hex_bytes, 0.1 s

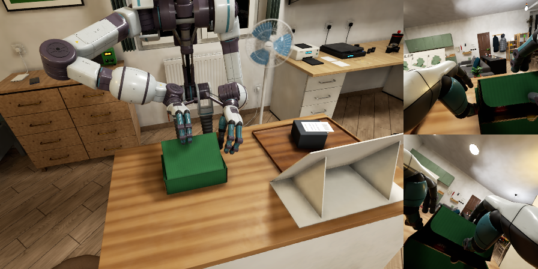R -84 495 673, 14 71 -69, 14 -70 -70, 50, tips 21 23 153, 30 93 155, 6 93 155. L 59 535 673, -28 81 -52, -38 41 83, 49, tips 22 -24 153, 30 -93 155, 6 -93 155. Base. Camera 640, -3 57 82, 100 5 0

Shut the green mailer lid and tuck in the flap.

7F97E282185D8077F39318008008008008008008008008008008008008008008007A9800800800800800800800800800800800800
